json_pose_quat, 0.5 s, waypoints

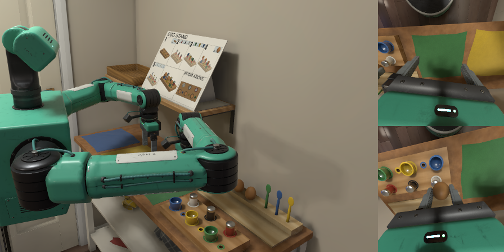R 543 -12 145, 0 0 -100, -22 98 0, 42. L 460 200 178, 0 0 -100, 0 100 0, 110. Base. Camera 116 -977 741, 38 86 -35, 92 -39 3
{"right": {"position": [0.543, -0.012, 0.145], "rotation": [0.001, -0.111, 0.994, 0.001], "gripper": 0.042}, "left": {"position": [0.460, 0.200, 0.178], "rotation": [0.002, 0.000, -1.000, 0.000], "gripper": 0.110}, "base": [0.000, 0.000, 0.000]}

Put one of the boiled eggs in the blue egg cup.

{"right": {"position": [0.493, -0.028, 0.130], "rotation": [0.001, -0.112, 0.994, 0.000], "gripper": 0.040}, "left": {"position": [0.460, 0.199, 0.178], "rotation": [0.002, 0.001, -1.000, 0.000]}}
